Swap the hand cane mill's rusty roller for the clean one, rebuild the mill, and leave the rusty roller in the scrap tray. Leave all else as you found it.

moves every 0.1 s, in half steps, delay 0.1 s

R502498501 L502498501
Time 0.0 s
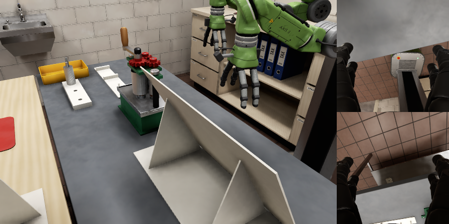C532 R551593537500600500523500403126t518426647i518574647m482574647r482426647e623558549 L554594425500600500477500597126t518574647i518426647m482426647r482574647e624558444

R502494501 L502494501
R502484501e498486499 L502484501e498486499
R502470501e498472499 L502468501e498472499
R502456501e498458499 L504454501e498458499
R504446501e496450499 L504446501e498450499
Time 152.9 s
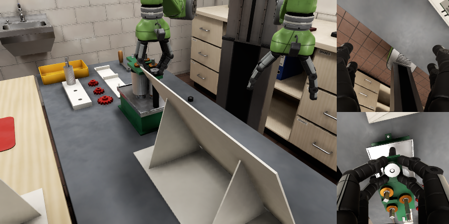C532 R489575427500600500406500465013t518486647i518515647m482515647r482485647e512541496 L572576396500600500407500537126t518574647i518426647m482426647r482574647e597540464

Rt500500499i500494500m500494500r500505500
Rt500499500i500494500m500494500r500505500
Ri500499499r500505500
R500498504500478500500t500503499i500496498m500497498r500502499
R502498505500436500500t500507497i500491495m500492495r500507496
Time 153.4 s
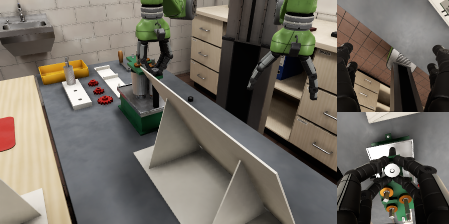C532 R489575427500600500406500465006t518487647i518509648m482507648r482492647e512541496 L572576396500600500407500537126t518574647i518426647m482426647r482574647e597540464

R503498504500404500500t500508497i500488495m500490495r500510495
R503498504498394499500i500487494m500490495r500510495
R502498505498394499500t500506498i500486494m500489495r500511495
R499498506500394500500t500507497i500488494m500488494r500513494
R499498506500392500500i500487494m500487494
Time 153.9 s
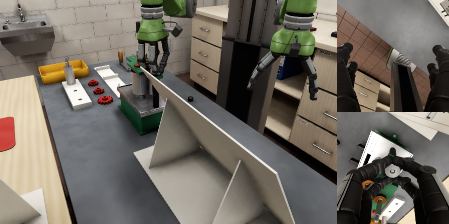C532 R489575427501600499459500409000t519492645i518505646m482505646r482493646e512539497 L572576396500600500407500537126t518574647i518426647m482426647r482574647e597540464

R499498506500392500500r500513494
R500498504500394500500
R500498504500394500500m500486494r500513494
R499498506500392500500i500489495
R499498506500392500500
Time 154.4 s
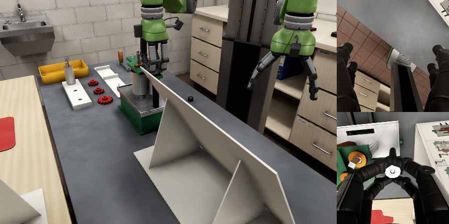C532 R489575427501600500553500415000t519495644i518503645m482505646r482493646e512535497 L572576396500600500407500537126t518574647i518426647m482426647r482574647e597540464

R499498506500394500500t500505498i500489495m500486493
R497498505500394500500r500514494
R497498505500394500500
R497498505500394500500
R497498505500392500500
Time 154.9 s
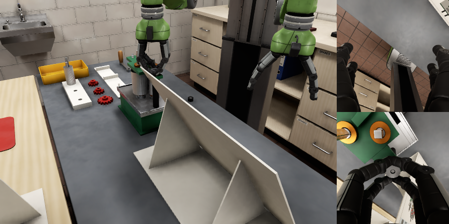C532 R489575427500600501600500496000t519496644i518502645m482505646r482493646e513531498 L573576396500600500407500537126t518574647i518426647m482426647r482574647e597540464

R497498505500392500500
R497498505499394502500
R497498505497394501500i500489495m500486493
R497498505500394500500
R498498503500394500500
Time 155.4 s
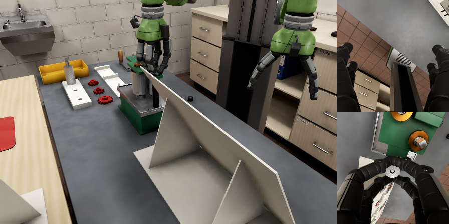C532 R489575427500600500559500581000t519495644i518502645m482504646r482493646e513527500 L572576396500600500407500537126t518574647i518426647m482426647r482574647e597540464

R498498503500392500500
R498498503500392500500r500515493
R498500503499394502500
R498498503497394501500
R500498504498394499500m500486493
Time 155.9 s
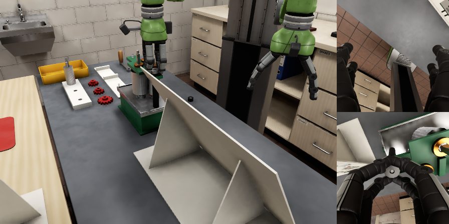C532 R489575427500600500466499594000t519495645i518501645m482504646r482493646e514522500 L572576396500600500407500537126t518574647i518426647m482426647r482574647e597540464

R500500504500394500500e499494497
R501500503500392500500
R500498504500392500500e499504497 Le499498497
R500498504500416500500
R502500505500458500500
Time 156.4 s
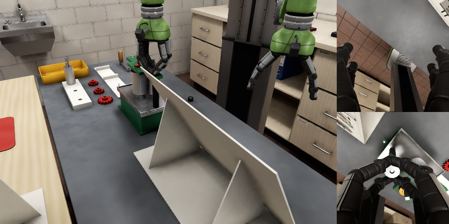C532 R489575427500600500403500524000t519495645i518501645m482504646r482493646e514520501 L572575396500600500407500537126t518574647i518426647m482426647r482574647e597540464

hold
hold
Rt499505498
Rt499502499i500496497m500492496r500509496
R502498505t499495501i500506500m500502499r500499499
Rt499491501i500513501m500510500r500493500
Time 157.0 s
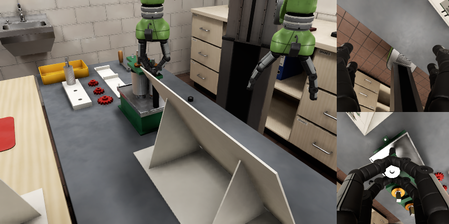C532 R489575427500600500400500505000t519495645i518501645m482505646r482493646e514520501 L572576396500600500407500537126t518574647i518426647m482426647r482574647e597539464

Rt499490502i500514502m500510500r500492500
Ri500514502m500510501r500492501
Ri500510502m500505501r500496501
Ri500504500m500501500
R499498502500508500500i500499500
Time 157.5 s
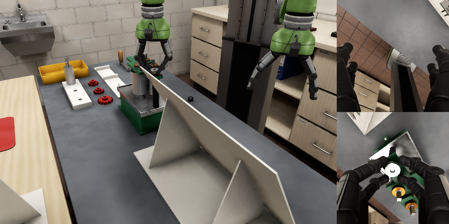C532 R489575427500600500400500506017t518485647i518518647m482516647r482485647e514520501 L572575396500600500407500537126t518574647i518426647m482426647r482574647e597539464

R499498502500544500500t500501500i500497500m500499500
R501498503500582500500i500497500
R501498503500602500500
R500500504500606500500
R500498504500608500500
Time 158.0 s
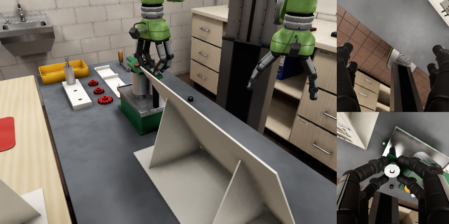C532 R489575427500600500421500561014t518485647i518515647m482515647r482485647e513523500 L572576396500600500407500537126t518574647i518426647m482426647r482574647e597539464

R500498504500608500500
R501498503500606500500
R501500503500606500500
R501498503500606500500
R501498503500606500500
